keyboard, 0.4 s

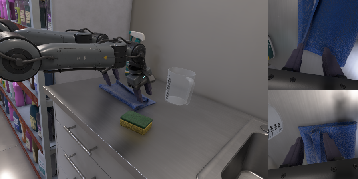R 78 304 702, 32 91 28, -69 43 -59, 44. L -73 304 860, 32 90 28, -69 43 -59, 44. Base. Camera 1255, 4 37 93, 99 -11 0

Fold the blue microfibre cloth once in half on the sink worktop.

R> d14 r4 w13 i3 l4 z13 L> d14 r4 w12 i3 l4 z14
